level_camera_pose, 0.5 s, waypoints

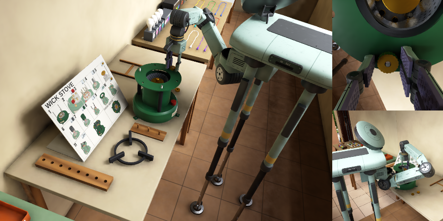R 107 720 1126, 0 100 0, -80 0 60, 36. Base. Camera 959, 7 67 74, 99 -10 0
R527680531500600500420500560036 B500500500

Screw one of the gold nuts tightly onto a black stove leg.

R527680531501600499403501477000
